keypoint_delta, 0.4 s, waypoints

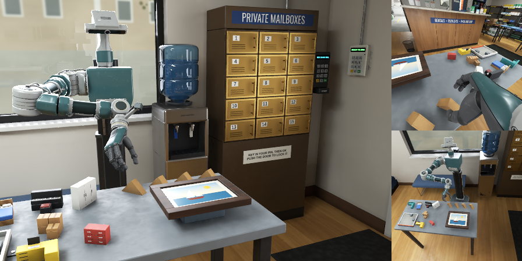R -233 379 1110, 45 86 -21, -43 0 -90, 55, tips 15 12 124, 24 81 125, 6 82 125, -10 40 66, -21 39 60. Base. Camera 479, 0 23 97, 100 0 0

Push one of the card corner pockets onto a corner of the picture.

R505545491495500488506500510t500507500i500493500m500494500r500500499l500500500
